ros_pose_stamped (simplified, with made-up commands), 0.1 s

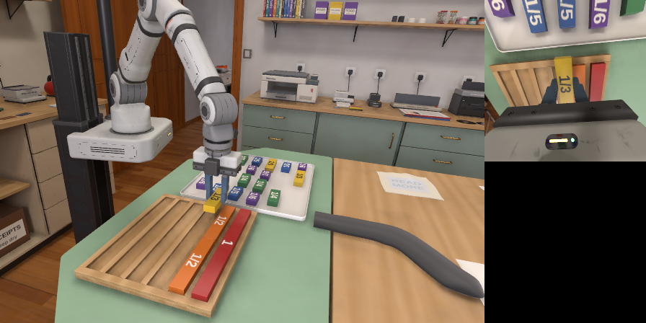R 458 -432 927, 0 1 -100, 98 -22 0, 29. Base. Camera 547 -1098 1295, -4 93 -37, 100 6 6
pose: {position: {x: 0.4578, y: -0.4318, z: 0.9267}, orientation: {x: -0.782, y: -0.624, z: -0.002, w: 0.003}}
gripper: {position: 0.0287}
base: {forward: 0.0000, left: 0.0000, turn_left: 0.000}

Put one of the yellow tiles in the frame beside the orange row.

pose: {position: {x: 0.4419, y: -0.4532, z: 0.9218}, orientation: {x: -0.782, y: -0.624, z: 0.000, w: 0.003}}
gripper: {position: 0.0189}
